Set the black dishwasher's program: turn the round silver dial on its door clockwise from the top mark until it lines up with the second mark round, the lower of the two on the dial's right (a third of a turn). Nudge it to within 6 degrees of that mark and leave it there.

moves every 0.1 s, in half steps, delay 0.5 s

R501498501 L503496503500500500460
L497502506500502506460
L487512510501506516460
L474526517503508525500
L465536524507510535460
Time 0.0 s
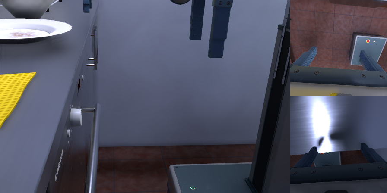C522 R448540553500600500490500600110e532519561 L524530381500600500490500600110e607456348

L460542528508508542481
L457542528508508545500
L457540528510504547500
L457538528511502545500
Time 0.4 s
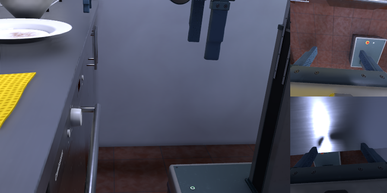C522 R448540552500600500490500600110e532519561 L522532382493600501493499600085e608456349

L456536527511498545500
L457536525511494545500
L460534525511492545500
L462532524511488545500
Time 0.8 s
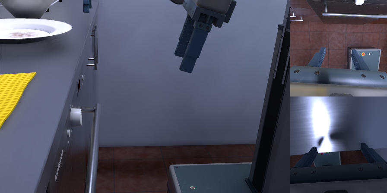C522 R448540552500600500490500600110e532519561 L515540387468595507499492600066e614464353

L463532522508486545500
L463530522508484545500
L463530522507484544500
L463532522505482542500
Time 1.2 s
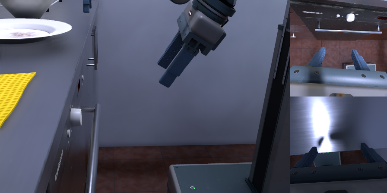C522 R448540552500600500490500600110e532519561 L507547391444582512500485599066e622478362

L462534521503480542500
L462536521500480542500
L460536522496480544500
L460540522491482542500
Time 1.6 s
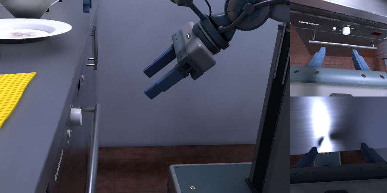C522 R448540552500600500490500600110e532519561 L500553395423563511496479598066e629495377

L457544525486484542500
L456548527480488539500
L456550529474492537500
L455552531470496532500
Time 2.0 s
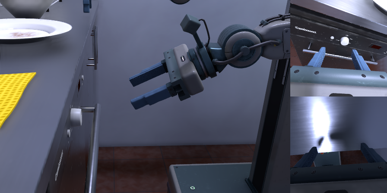C522 R448540552500600500490500600110e532518561 L493560398409542501490476597066e630510398

L460546531470500530500
L466540528473502524500
L477526520480504514500
L489512511
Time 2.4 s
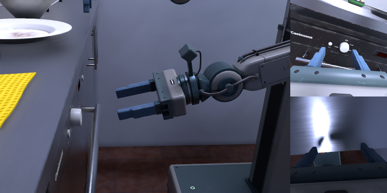C522 R448540553500600500490500600110e532518561 L485568402402518491488484598066e621522418

hold
L501498501499500501500
hold
hold
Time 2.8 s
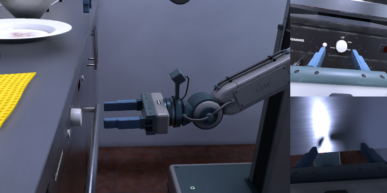C522 R448540553500600500490500600110e532519561 L478576407401501490490498599066e609527427

R501498501
hold
hold
hold
